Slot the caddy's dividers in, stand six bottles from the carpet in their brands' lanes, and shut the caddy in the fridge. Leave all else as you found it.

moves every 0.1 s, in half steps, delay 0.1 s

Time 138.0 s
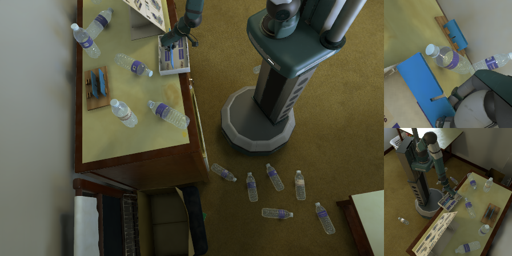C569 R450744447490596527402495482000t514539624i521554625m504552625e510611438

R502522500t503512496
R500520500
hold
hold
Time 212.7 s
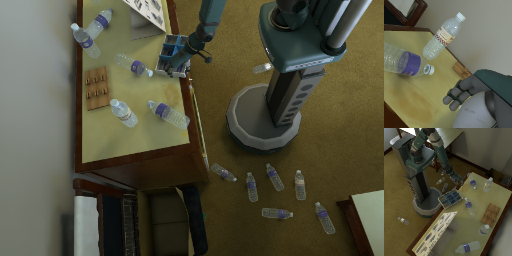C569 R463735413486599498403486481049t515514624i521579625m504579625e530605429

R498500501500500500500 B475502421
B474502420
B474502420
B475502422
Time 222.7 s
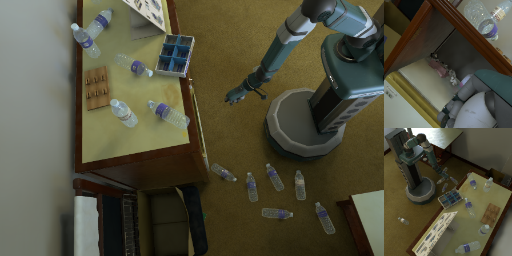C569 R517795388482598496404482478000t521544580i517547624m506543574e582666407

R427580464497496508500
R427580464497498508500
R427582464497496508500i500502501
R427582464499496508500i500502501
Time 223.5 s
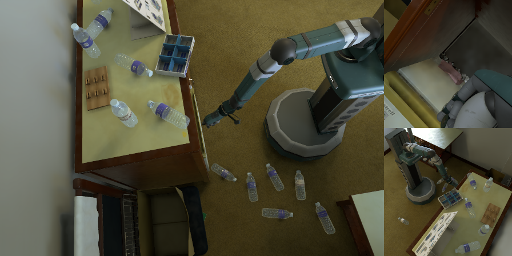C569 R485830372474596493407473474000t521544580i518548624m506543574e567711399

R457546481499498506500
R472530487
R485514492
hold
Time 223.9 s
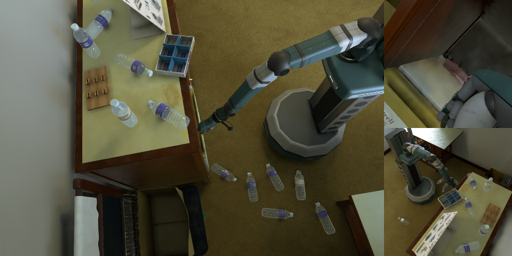C569 R478837369472596492408471473000t521544580i518548625m506543574e568724398

hold
hold
R496508500
R490518501
R486528500
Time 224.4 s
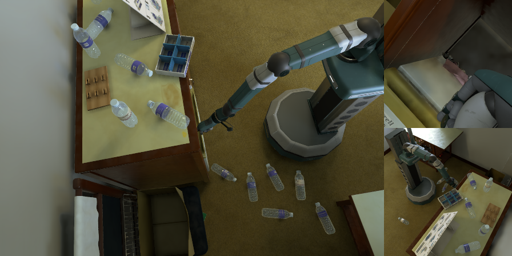C569 R478839369472596492408471474000t521544580i518548625m506543574e568727399

R484534498
R482530498
R484524500
R492524501
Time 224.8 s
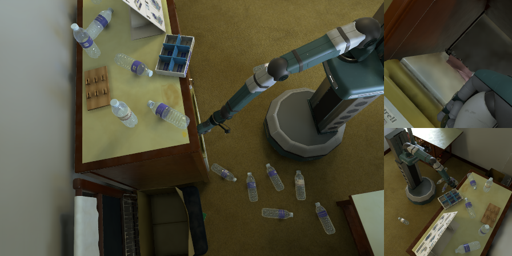C569 R474845368472596492408471474000t521544580i518547624m506543574e570738400

R498524500i499503501
R500522500
R500514500i499505502
R500512502500500500500
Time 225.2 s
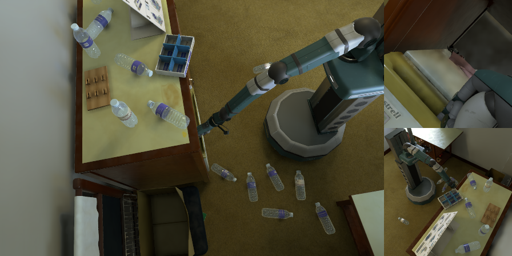C569 R474849368472596492408471474000t521544580i518544623m506543574e572743400

Ri499506502
Ri499506502
hold
Ri498507502
R502504502
R508502503i498507502
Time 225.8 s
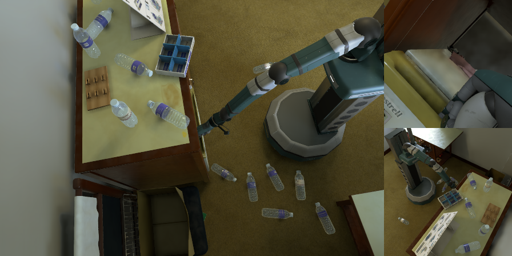C569 R474850368471595492408470474000t521544580i518545624m506543574e572743400

R519504506i498507502
R533506508502500496500i498507502
R552506514501500494500i499504501
R571508522503500492500i499500500
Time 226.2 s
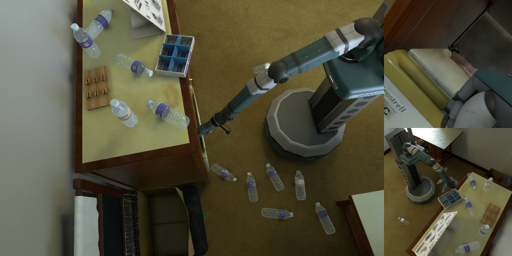C569 R478850369472596492408471474000t521544580i515560628m506543574e570736399

R591508533503502490500i501490498
R606506546503502488500i502481497
R603504552503504488500i502486497
R593508555505506487500i501490497
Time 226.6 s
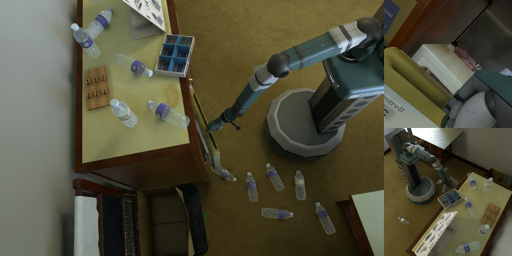C569 R498850376477597494406476474000t521544580i516556627m506543574e567722400

R590508564504508485500i501491497
R589506572504510485500
R582506579504512485500i501492498
R574506584504514485500i501491497
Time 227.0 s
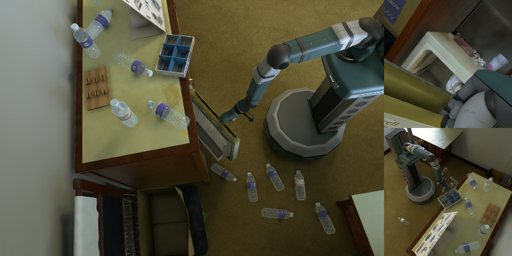C569 R517849390484599496404483480000t521544580i516553626m506543574e566715405

R569504592502518486500
R564504597502520486500i501491497
R557504602502522486500i502490497
R551504607502524486500i502489496
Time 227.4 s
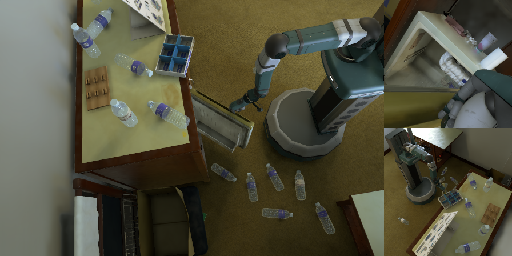C569 R531849408491600499401491492000t521544580i517551626m506543574e564711417

R546504613503526488500i502489496
R540504616501528490500
R532504617501528492500
R524502618501528494500i501494497
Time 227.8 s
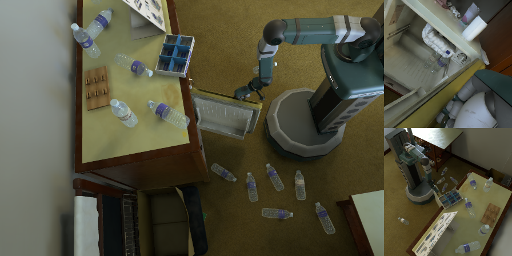C569 R540850431498600500401498512000t521544580i518543623m506543574e565709434

R514502617502528496500i500497499
R506500618500528498500i500499500
R498498619500528500500i500498499
R490500618502526500500i500499500
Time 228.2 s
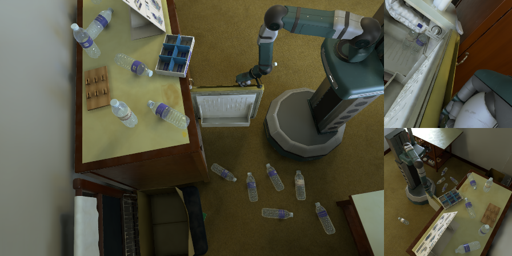C569 R542850454500600499405500533000t521543580i518542622m506543574e570709451

R482500615502522500500i500499499
R475500610502520500500
R468500607502518500500i499502501
R464500601502514500500i498507503
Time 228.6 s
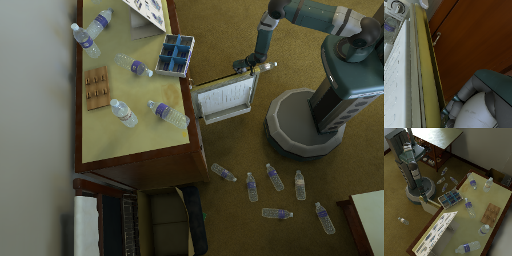C569 R536850478500600500412500548000t521544580i519540621m506543574e575710463

R462500589502512500500i498507503
R463500575500510500500
R467498558i499504501
R473492546502504500500i499504501
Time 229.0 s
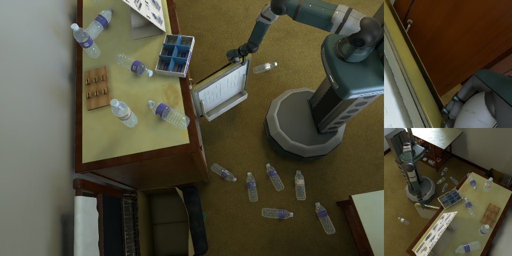C569 R528849496500600499416501555000t521544580i517546624m506543574e578713469

R480478533i499503501
R486462522500502502500i499504501
R493452511
R497450504i500501500
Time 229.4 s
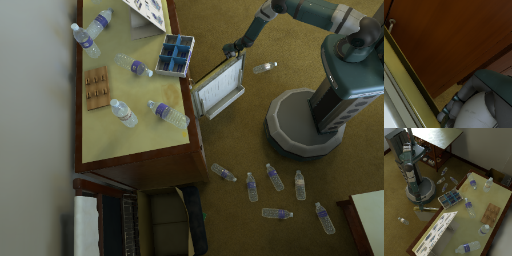C569 R524844502500600500417500556000t521544580i517548624m506543574e579709470

R500460502500500500500
R500474500i500502501
R500488500i500502501
hold
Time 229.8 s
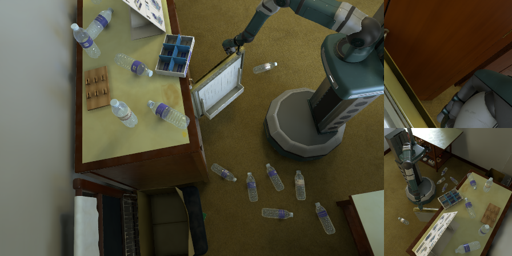C569 R524836502500600500417500556000t521544580i518546624m506543574e580703469

hold
hold
Rt500500508i499509502m500500504
Rt498493528i499526505m499503521
Rt496470542i501546502m498525542
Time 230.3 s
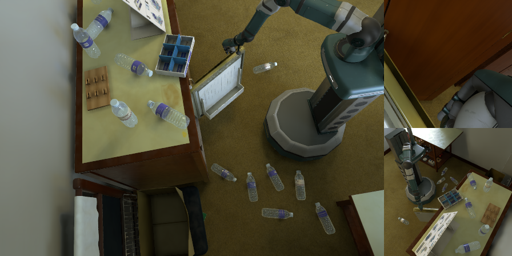C569 R524836502500600500417500556000t521544590i517555626m506543580e580703469

Rt495451536i502548499m498549545
Rt496451517i504533496m499558529
Rt498470502i503520495m500535511
Rt499486497m500520500
